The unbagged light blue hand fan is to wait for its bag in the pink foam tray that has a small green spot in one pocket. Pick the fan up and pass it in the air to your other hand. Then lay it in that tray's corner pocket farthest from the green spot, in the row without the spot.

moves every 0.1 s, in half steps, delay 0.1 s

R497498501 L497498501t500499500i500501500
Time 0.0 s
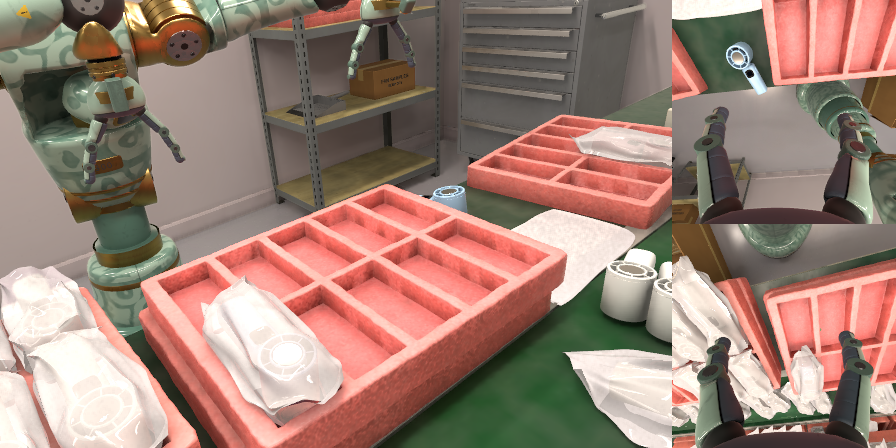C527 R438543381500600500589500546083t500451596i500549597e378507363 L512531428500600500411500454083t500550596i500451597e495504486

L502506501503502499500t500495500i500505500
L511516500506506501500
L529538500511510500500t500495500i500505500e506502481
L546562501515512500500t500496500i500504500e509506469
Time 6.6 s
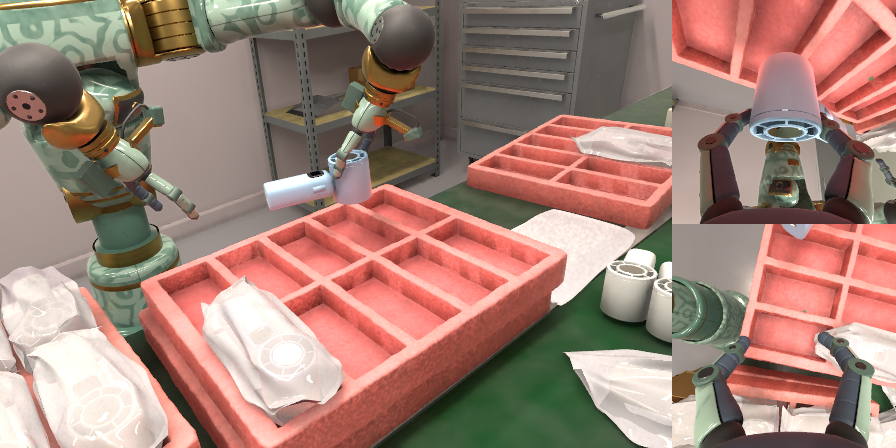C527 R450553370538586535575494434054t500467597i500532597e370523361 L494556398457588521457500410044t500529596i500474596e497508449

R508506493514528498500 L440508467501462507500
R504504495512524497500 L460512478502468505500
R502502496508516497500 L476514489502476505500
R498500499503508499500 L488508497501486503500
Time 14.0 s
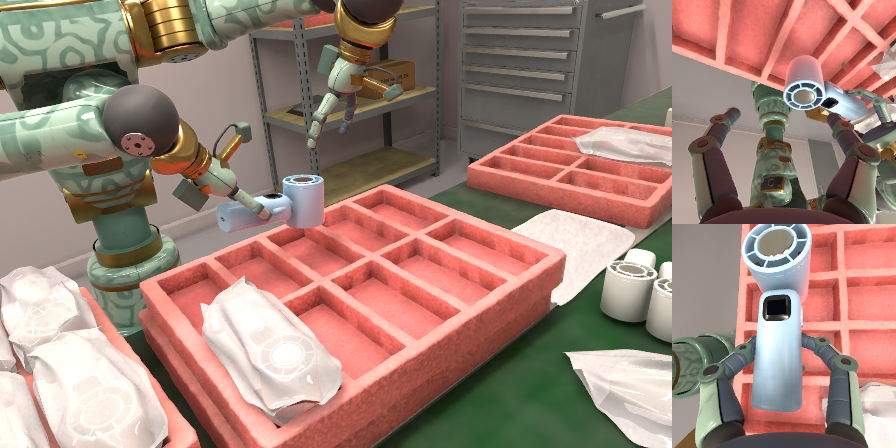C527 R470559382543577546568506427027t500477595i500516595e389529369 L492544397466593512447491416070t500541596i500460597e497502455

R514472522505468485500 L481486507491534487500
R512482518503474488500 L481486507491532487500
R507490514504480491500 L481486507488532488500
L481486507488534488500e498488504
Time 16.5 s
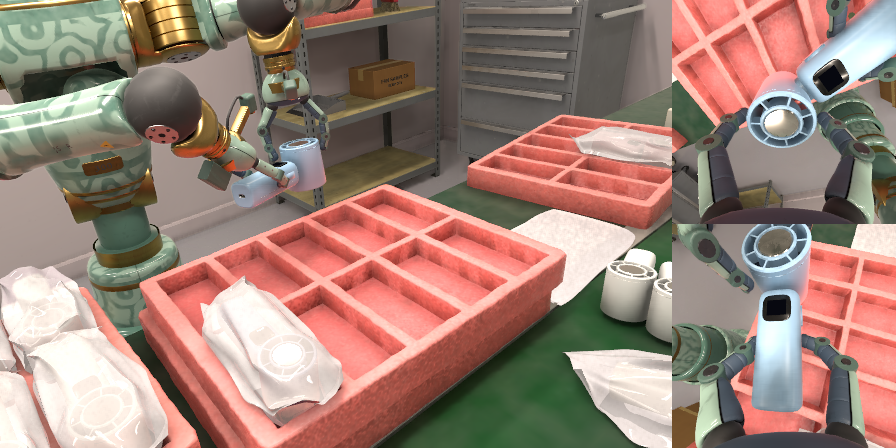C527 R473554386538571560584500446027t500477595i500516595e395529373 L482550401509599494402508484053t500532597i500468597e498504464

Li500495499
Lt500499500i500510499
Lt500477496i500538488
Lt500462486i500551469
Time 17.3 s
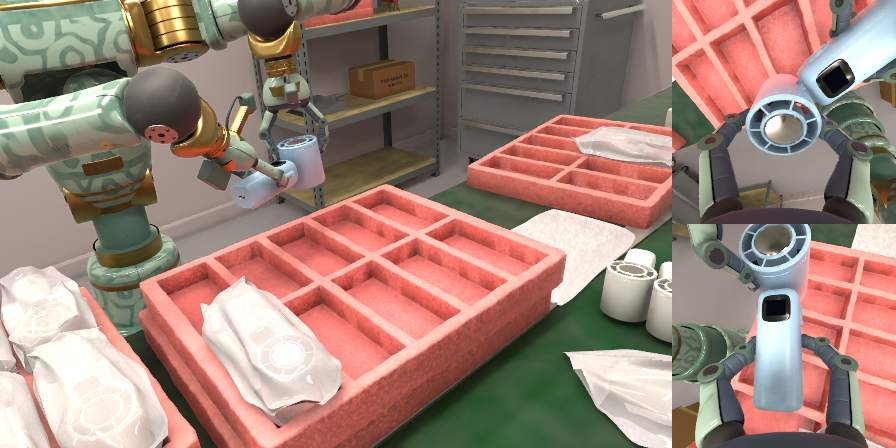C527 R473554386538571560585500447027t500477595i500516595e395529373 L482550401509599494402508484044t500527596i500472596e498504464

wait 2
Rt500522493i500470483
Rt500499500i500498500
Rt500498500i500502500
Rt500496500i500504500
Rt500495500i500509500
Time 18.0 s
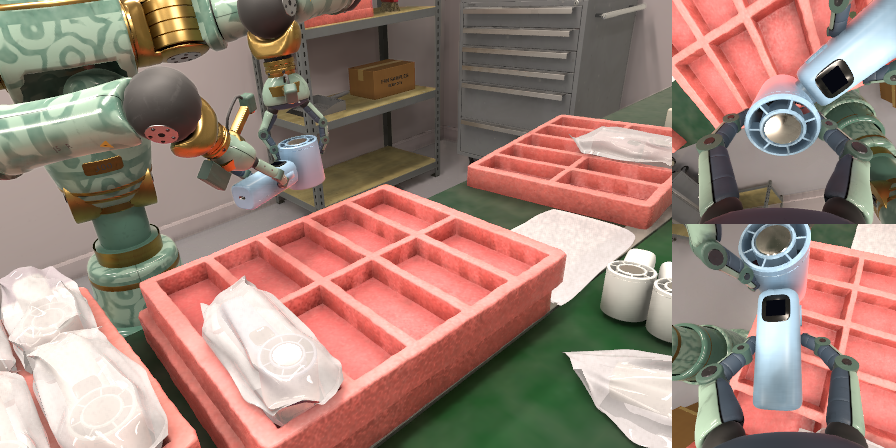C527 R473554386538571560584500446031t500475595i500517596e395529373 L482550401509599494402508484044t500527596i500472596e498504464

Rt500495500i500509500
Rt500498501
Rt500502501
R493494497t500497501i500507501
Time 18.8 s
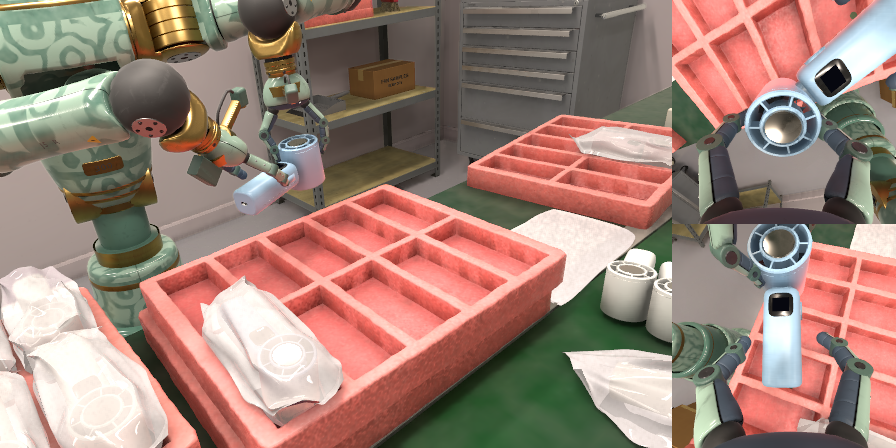C527 R470550383538571560584500446054t500467597i500532597e390526369 L483550401509599494402508481044t500527596i500472596e498504463

R436472487t500484500i500517500 L538500493496470498500
R432480496 L550502492496464500500
R431486502t500492499 L555502490496464500500
R440492506 L555502490495464498500
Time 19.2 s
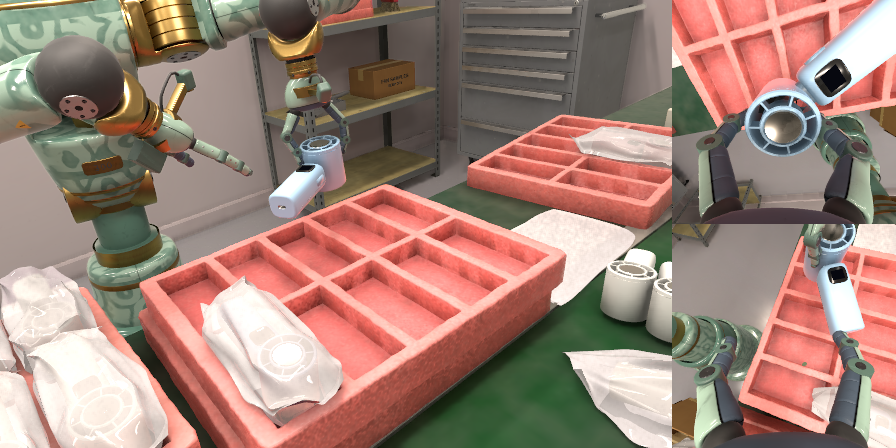C527 R456544381538571560584500446083t500452597i500548597e376527363 L492551399511599494409507459044t500527596i500472596e498504464

R457496507 L555502490495462498500
R476498505 L555504490496462500500
R488498501 L555504490496464500500
R495498502 L555506490495464498500
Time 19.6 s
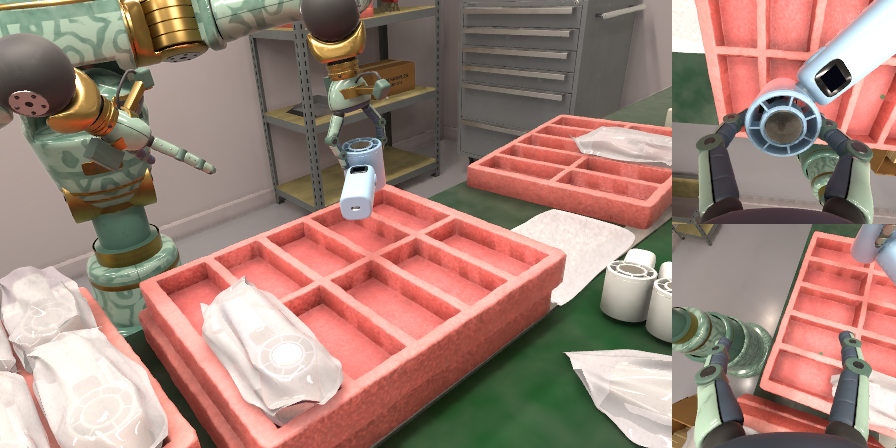C527 R449544382538571560584500446083t500450596i500549597e371527362 L505552396513599494424506435044t500527596i500472596e498505462

L554508491495464498500
L554508491496464498500
L552510491496464498500e495496472
L551512490495464498500e496498465
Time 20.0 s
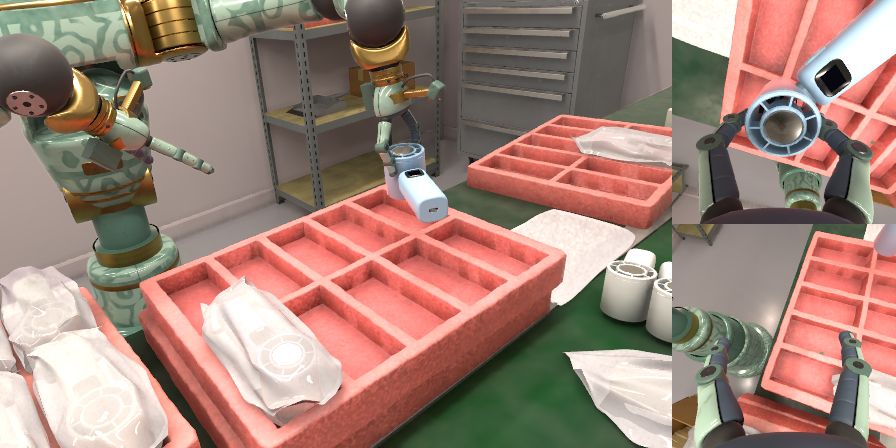C527 R449544382538571560584500446083t500450596i500549597e371527362 L518555394516599495445505417044t500527596i500472596e498506458

L551516490495464498500
L543522491496464500500
R497498501 L533526495496464500500
L519522497496468498500
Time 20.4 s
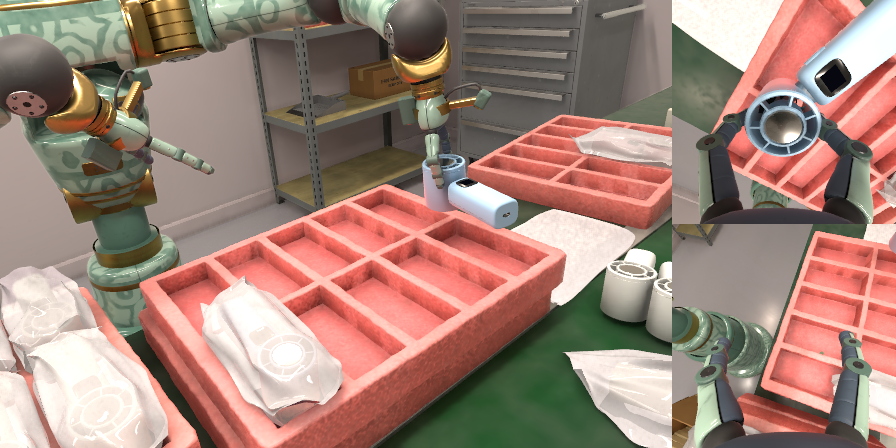C527 R449544382538571560584500446083t500450596i500549597e371528362 L529560392517598497470502405044t500527596i500472596e497508451

L507514499496476498500
L500508500496486498500
hold
hold
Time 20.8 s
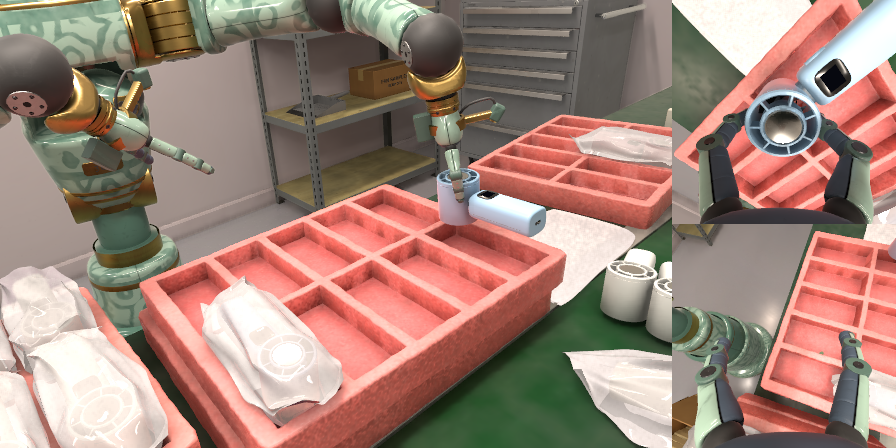C527 R449544382538571560584500446083t500450596i500549597e371528362 L531563391518598497485500401044t500527596i500472596e497510450

hold
hold
hold
L497494503
hold
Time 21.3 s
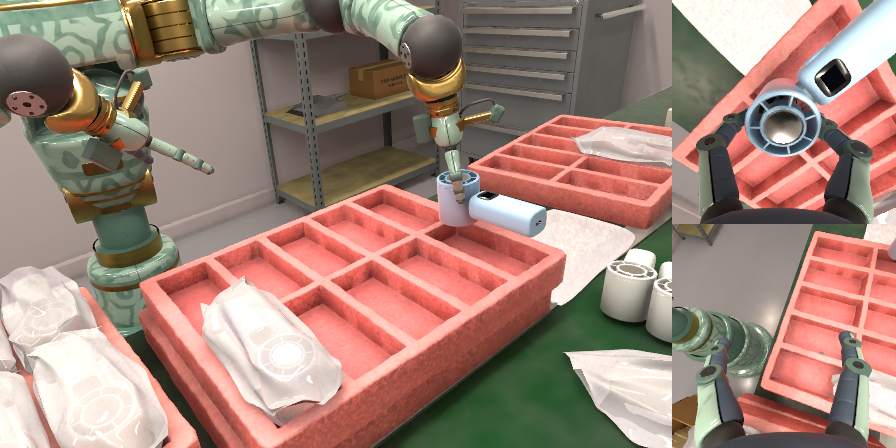C527 R449544382538571560584500446083t500450596i500549597e371528362 L531563391519598497485500401044t500527596i500472596e497510450

hold
hold
L497514501500500504500
L498530499500500511500
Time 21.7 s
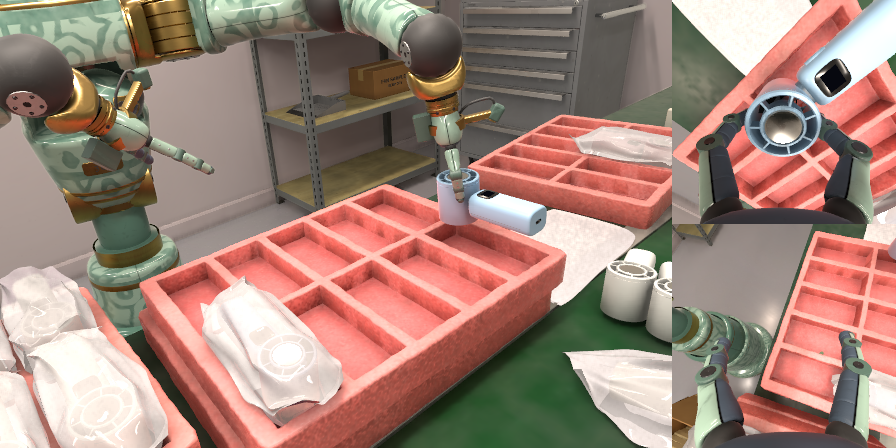C527 R449544382538571560584500446083t500450596i500549597e371528362 L531563392518598497485500401044t500527596i500472596e497510450

L498530499
L497524503
L493518506500500500500
L493512506
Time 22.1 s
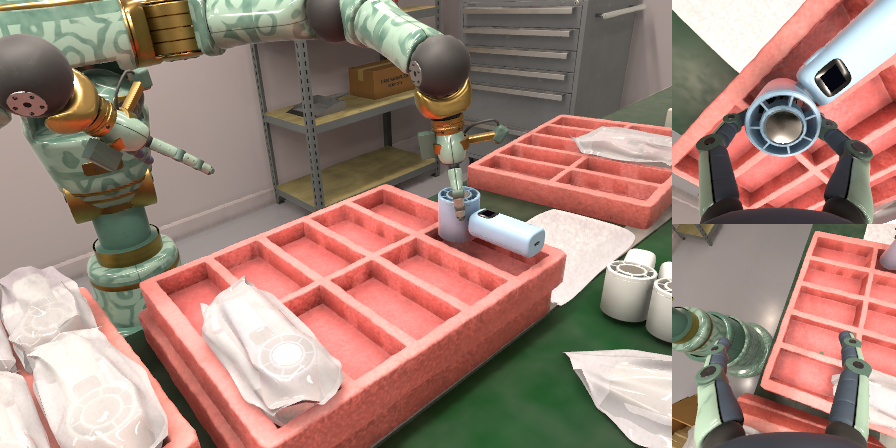C527 R449544382538571560584500446083t500450596i500549597e371528362 L531570391514599497485499401044t500527596i500472596e497513448

L496512505
L496516505
L497516503
L497512501
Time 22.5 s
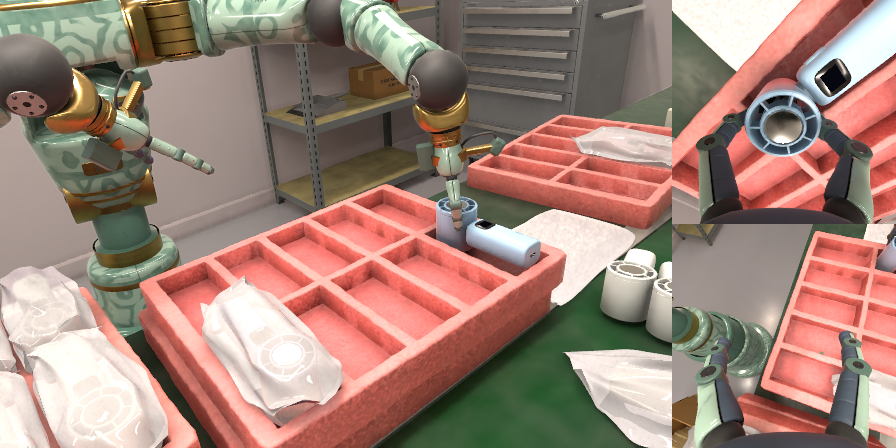C527 R449544382538571560584500446083t500450596i500549597e371528362 L531574392513599497485499401044t500527596i500472596e497515448

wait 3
Lt500478494i500537485
Lt500499500i500506500
Lt500502500i500498500
Lt500503500i500496500
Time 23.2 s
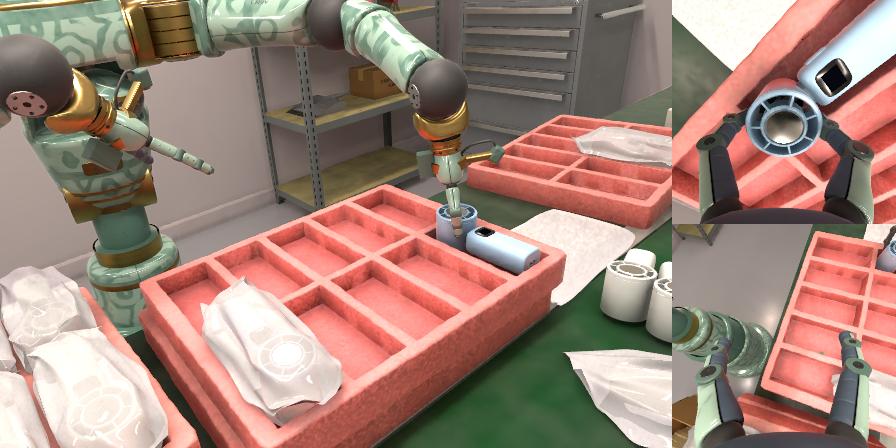C527 R449544382538571560584500446083t500450596i500549597e371528362 L531575392513599497485499401048t500530596i500471597e497515448

Lt500506500i500493500
Li500494500
Lt500503500i500497500
hold
L495492502t500504500i500497500
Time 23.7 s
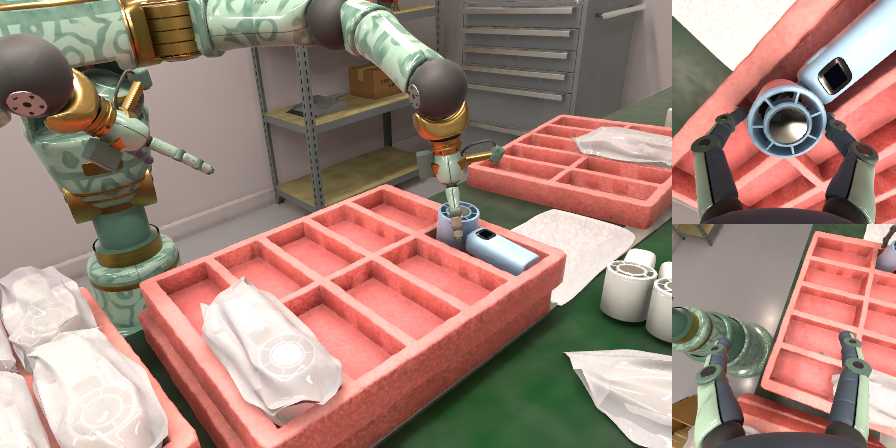C527 R449544382538571560584500446083t500450596i500549597e371528362 L531575392513599497485499401059t500535596i500465597e497515448

L495482502t500504500
L495462502
L492438503
L492422503t500508500i500490500e501462503
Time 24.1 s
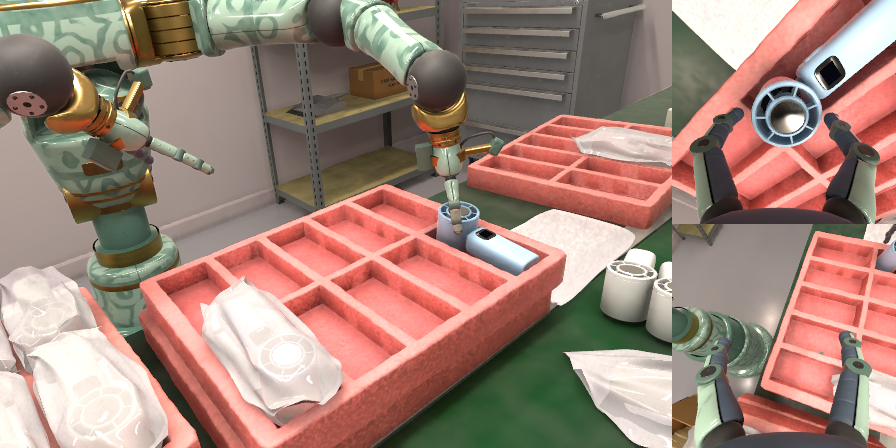C527 R449544382538571560584500446083t500450596i500549597e371528362 L530570392513599497485499401065t500539596i500462597e497512450

L492420503t500511500i500488500e500466500
L490430502e497474501
L492450503
L495468502
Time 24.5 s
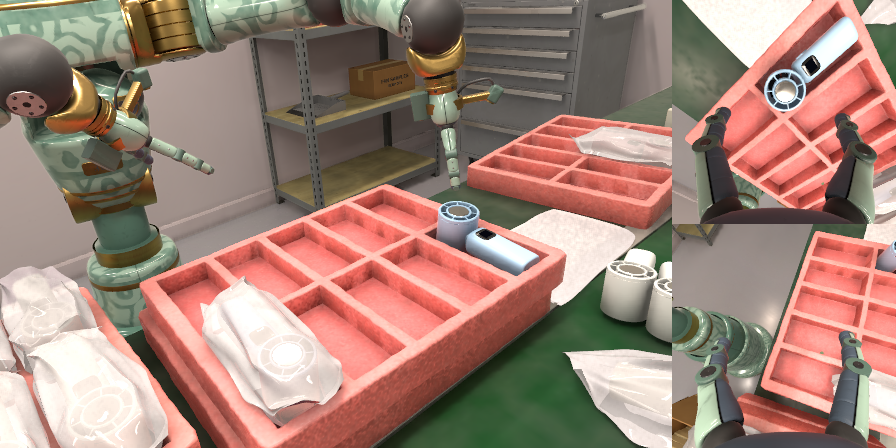C527 R449544382538571560584500446083t500450596i500549597e371528362 L529554392514599497485499401083t500549596i500451597e497506452

hold
hold
hold
hold
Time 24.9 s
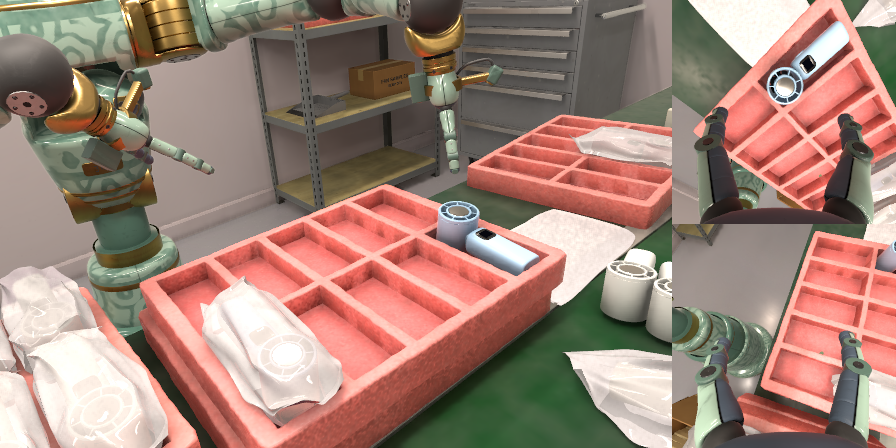C527 R449544382538571560584500446083t500450596i500549597e371528362 L529552392513599497485499401083t500550596i500450597e497505452

hold
hold
hold
hold
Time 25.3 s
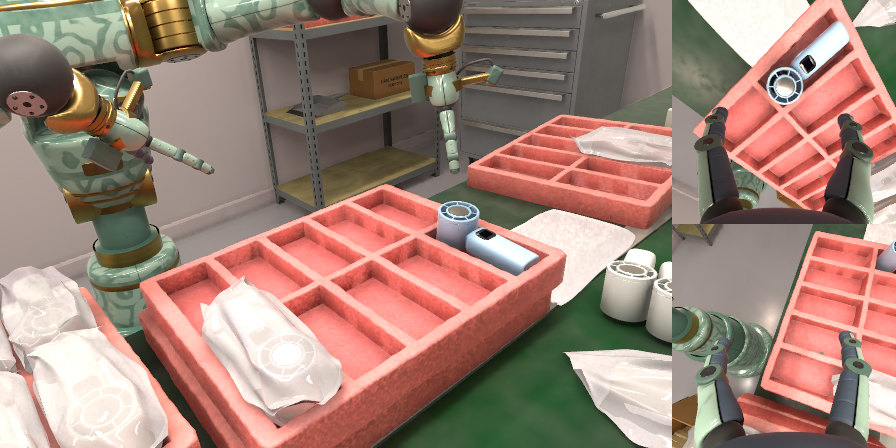C527 R449544382538571560584500446083t500450596i500549597e371528362 L529552392513599497485499401083t500550596i500450597e497505452

hold
hold
hold
hold
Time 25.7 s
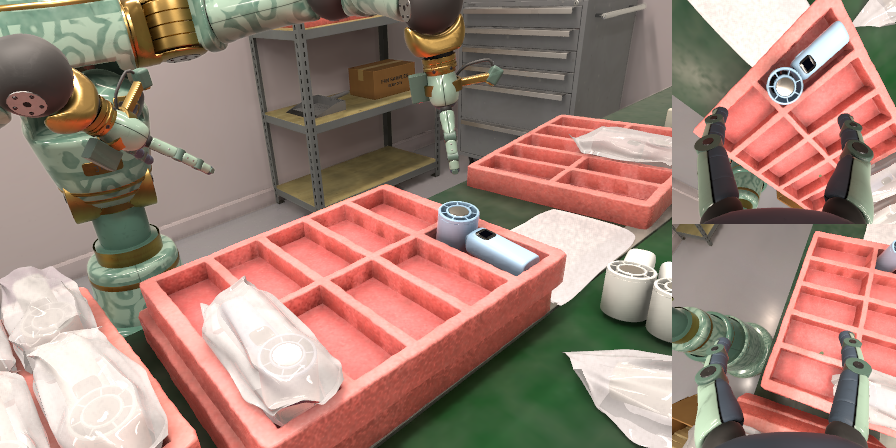C527 R449544382538571560584500446083t500450596i500549597e371528362 L529552392513599497485499401083t500550596i500450597e497505452

hold
hold
hold
hold
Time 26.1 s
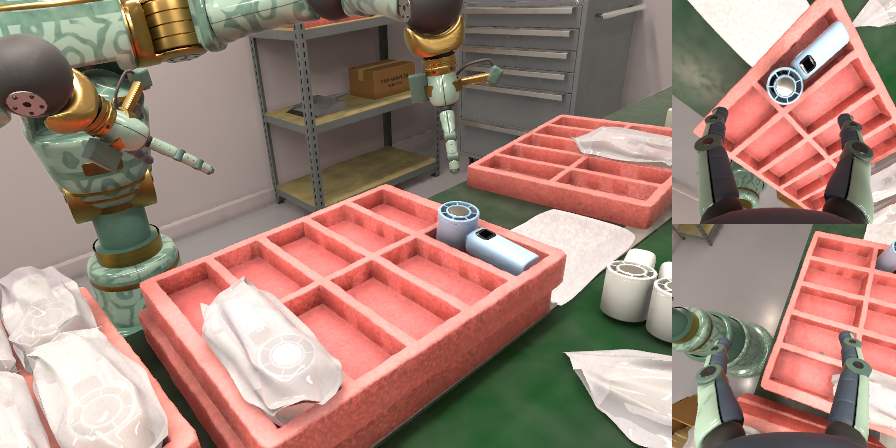C527 R449544382538571560584500446083t500450596i500549597e371528362 L529552392513599497485499401083t500550596i500450597e497505452

hold
hold
hold
hold
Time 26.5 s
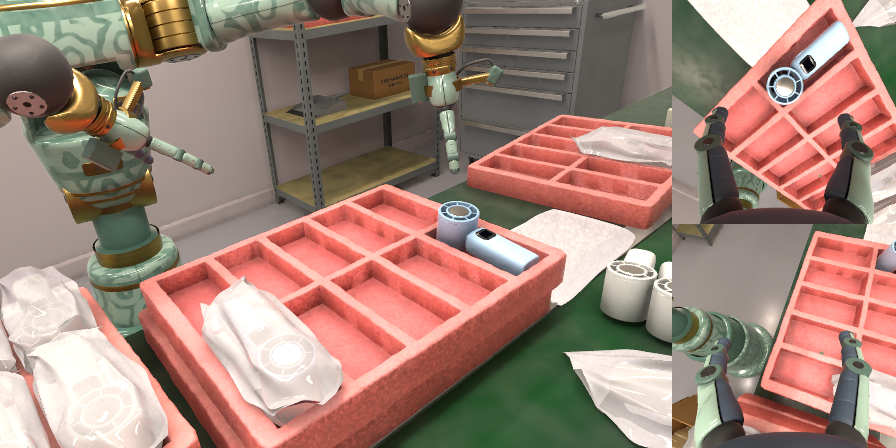C527 R449544382538571560584500446083t500450596i500549597e371528362 L529552392513599497485499401083t500550596i500450597e497505452

done
